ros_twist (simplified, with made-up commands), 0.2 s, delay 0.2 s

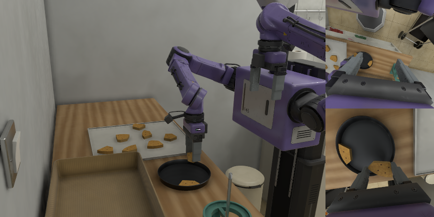R 418 49 63, 1 5 -100, -12 -99 -5, 63. L 260 200 318, 0 0 -100, 0 100 0, 94. Base. Camera 866 954 566, -33 -89 -32, -94 34 1

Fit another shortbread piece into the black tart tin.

right_twist: {linear: {x: 0.013, y: 0.096, z: -0.031}, angular: {x: 0.05, y: 0.01, z: -0.15}}
right_gripper: {position: 0.061}
left_twist: {linear: {x: 0.000, y: 0.000, z: 0.000}, angular: {x: 0.00, y: 0.00, z: 0.00}}
left_gripper: {position: 0.094}
cmd_vel: {linear: {x: 0.000, y: 0.000}, angular: {z: 0.00}}
